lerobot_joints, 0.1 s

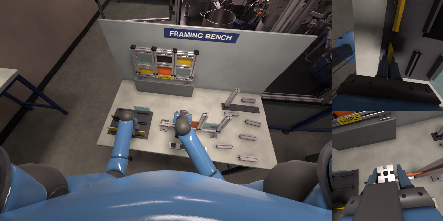R joints -28 -10 115 -28 -69 39, 492 -102 190, 70 -11 -71, -16 -99 0, 50. L joints -2 0 90 0 -90 -97, 435 206 39, 0 1 -100, 99 -15 0, 9. Torso joints 845. Base. Camera 97 -1 909, 50 0 -86, -1 -100 0
{"right_j1.pos": -28.5, "right_j2.pos": -9.9, "right_j3.pos": 115.1, "right_j4.pos": -27.6, "right_j5.pos": -69.0, "right_j6.pos": 39.1, "right_grip.pos": 53, "left_j1.pos": -1.7, "left_j2.pos": 0.0, "left_j3.pos": 89.7, "left_j4.pos": -0.3, "left_j5.pos": -89.6, "left_j6.pos": -96.9, "left_grip.pos": 9, "t1.pos": 845.0, "forward.pos": 0.0, "left.pos": 0.0, "turn_left.pos": 0.0}

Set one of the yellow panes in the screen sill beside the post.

{"right_j1.pos": -31.4, "right_j2.pos": -12.2, "right_j3.pos": 121.4, "right_j4.pos": -28.7, "right_j5.pos": -73.8, "right_j6.pos": 39.8, "right_grip.pos": 62, "left_j1.pos": -1.7, "left_j2.pos": -0.1, "left_j3.pos": 89.9, "left_j4.pos": -0.3, "left_j5.pos": -89.7, "left_j6.pos": -96.9, "left_grip.pos": 0, "t1.pos": 845.0, "forward.pos": 0.0, "left.pos": 0.0, "turn_left.pos": 0.0}
